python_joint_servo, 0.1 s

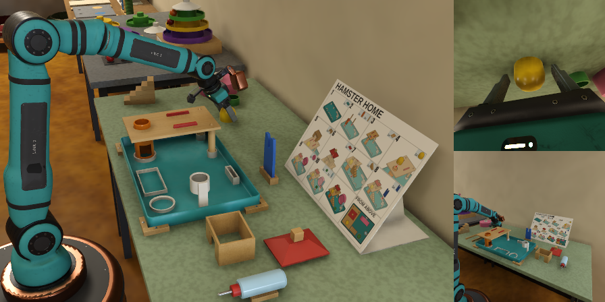R joints 3 6 108 -5 38 10, 789 -50 25, 47 -8 -88, 17 99 0, 85. Base. Camera -215 -1269 739, 56 68 -48, 77 -64 0
arm.servo_j([0.052, 0.098, 1.892, -0.089, 0.661, 0.178])
arm.gripper.move(0.085)
base.move(0.000, 0.000, 0.000)

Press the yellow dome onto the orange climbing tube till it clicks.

arm.servo_j([0.053, 0.107, 1.895, -0.090, 0.647, 0.179])
